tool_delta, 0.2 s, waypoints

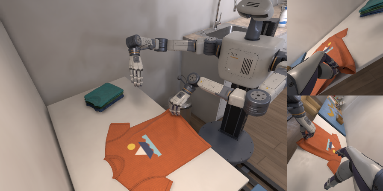R -76 554 906, -15 98 -10, 23 -6 -97, 96, tips 15 -12 123, 21 106 124, 4 106 125, -13 107 122, -28 104 102. L 126 730 805, -13 99 -8, 83 16 53, 0, tips 16 -42 125, 22 -54 127, 6 -52 126, -12 -47 122, -28 -49 109. Base. Camera 1567, -5 59 80, 100 8 0

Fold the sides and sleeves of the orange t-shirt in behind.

R500500500t500500500i500500500r500500500l500500500 L500513500502500501500t505459475i496527487m499512493r500500500l500500500
